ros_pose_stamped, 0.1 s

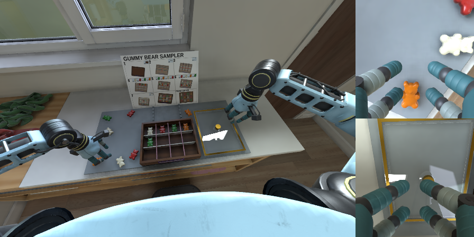R 394 -293 159, 0 0 -100, 0 100 0, 11, tips 19 -13 131, 19 14 131, -19 14 131, -19 -14 131. L 333 308 59, 5 -6 -100, -87 -49 -1, 29, tips 18 22 131, 19 -22 131, -19 -22 131, -19 22 131. Base. Camera 123 -8 594, 56 -6 -83, -11 -99 0
right_pose: {position: {x: 0.3944, y: -0.2933, z: 0.1590}, orientation: {x: 0.002, y: 1.000, z: 0.000, w: 0.002}}
right_gripper: {position: 0.0109}
right_thumb: {thumb_x: 0.0186, thumb_y: -0.0134, thumb_z: 0.1307}
right_index: {index_x: 0.0186, index_y: 0.0136, index_z: 0.1308}
right_middle: {middle_x: -0.0186, middle_y: 0.0138, middle_z: 0.1311}
right_ring: {ring_x: -0.0186, ring_y: -0.0137, ring_z: 0.1308}
left_pose: {position: {x: 0.3332, y: 0.3080, z: 0.0592}, orientation: {x: 0.862, y: -0.506, z: 0.036, w: 0.016}}
left_gripper: {position: 0.0286}
left_thumb: {thumb_x: 0.0184, thumb_y: 0.0224, thumb_z: 0.1308}
left_index: {index_x: 0.0186, index_y: -0.0223, index_z: 0.1310}
left_middle: {middle_x: -0.0186, middle_y: -0.0222, middle_z: 0.1313}
left_ring: {ring_x: -0.0186, ring_y: 0.0217, ring_z: 0.1312}
base: {forward: 0.0000, left: 0.0000, turn_left: 0.000}

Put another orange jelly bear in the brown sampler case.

right_pose: {position: {x: 0.3945, y: -0.2933, z: 0.1589}, orientation: {x: 0.002, y: 1.000, z: 0.000, w: 0.002}}
right_gripper: {position: 0.0110}
right_thumb: {thumb_x: 0.0186, thumb_y: -0.0131, thumb_z: 0.1307}
right_index: {index_x: 0.0186, index_y: 0.0130, index_z: 0.1308}
right_middle: {middle_x: -0.0186, middle_y: 0.0133, middle_z: 0.1310}
right_ring: {ring_x: -0.0186, ring_y: -0.0133, ring_z: 0.1307}
left_pose: {position: {x: 0.3266, y: 0.3268, z: 0.0559}, orientation: {x: 0.839, y: -0.544, z: 0.016, w: 0.007}}
left_thumb: {thumb_x: 0.0184, thumb_y: 0.0216, thumb_z: 0.1307}
left_index: {index_x: 0.0186, index_y: -0.0224, index_z: 0.1310}
left_middle: {middle_x: -0.0186, middle_y: -0.0223, middle_z: 0.1312}
left_ring: {ring_x: -0.0186, ring_y: 0.0214, ring_z: 0.1311}
base: {forward: 0.0000, left: 0.0001, turn_left: 0.000}
